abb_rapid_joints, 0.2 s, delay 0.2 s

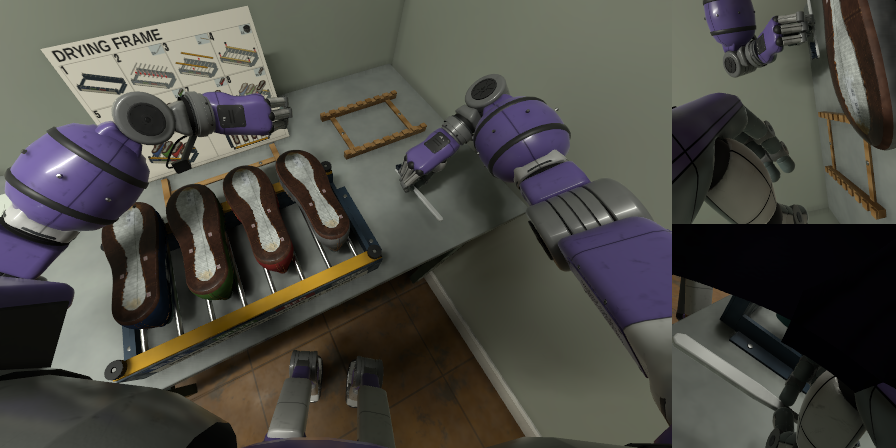R joints 72 21 -40 49 89 -106 -106, 481 -136 61, -15 17 -97, -56 80 22, 0, tips 18 35 106, 19 53 108, 7 44 67, -10 41 59. L joints 38 51 -20 112 82 -38 -95, 542 180 192, 85 -12 -51, 9 99 -8, 30, tips 15 -24 124, 21 -69 126, 4 -69 125, -12 -70 122. Torso joints 468. Base. Head 6 63. Camera 131 6 536, 45 5 -89, 10 -100 0
T_ROB_R: MoveAbsJ [72.3,21.1,-40.5,49.0,89.4,-105.9,-106.4], vmax, fine, tool0;
T_ROB_R: g_MoveTo 0.0;
T_ROB_R: Set_thumb [17.7,34.8,106.5];
T_ROB_R: Set_index [18.8,53.4,108.3];
T_ROB_R: Set_middle [6.6,43.9,66.6];
T_ROB_R: Set_ring [-10.0,41.4,59.0];
T_ROB_L: MoveAbsJ [37.8,51.2,-20.4,111.5,82.4,-38.1,-94.9], vmax, fine, tool0;
T_ROB_L: g_MoveTo 30.3;
T_ROB_L: Set_thumb [15.2,-24.0,124.2];
T_ROB_L: Set_index [21.1,-69.4,125.5];
T_ROB_L: Set_middle [4.1,-69.3,125.1];
T_ROB_L: Set_ring [-12.5,-69.8,121.7];
Set_torso [468.1];
Set_base [0.0,0.0,0.0];
Set_head [5.7,63.0];

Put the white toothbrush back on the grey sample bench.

T_ROB_R: MoveAbsJ [70.8,24.8,-48.1,58.8,83.7,-103.1,-111.9], vmax, fine, tool0;
T_ROB_R: Set_thumb [18.3,38.5,104.7];
T_ROB_R: Set_index [19.4,49.3,106.0];
T_ROB_R: Set_middle [6.6,43.9,67.2];
T_ROB_R: Set_ring [-10.0,41.4,58.9];
T_ROB_L: g_MoveTo 30.1;
T_ROB_L: Set_thumb [15.3,-24.1,124.2];
T_ROB_L: Set_index [20.9,-69.6,125.5];
T_ROB_L: Set_middle [4.1,-69.4,125.1];
T_ROB_L: Set_ring [-12.9,-69.0,121.6];
Set_base [0.0,0.1,0.0];
Set_head [5.7,62.9];
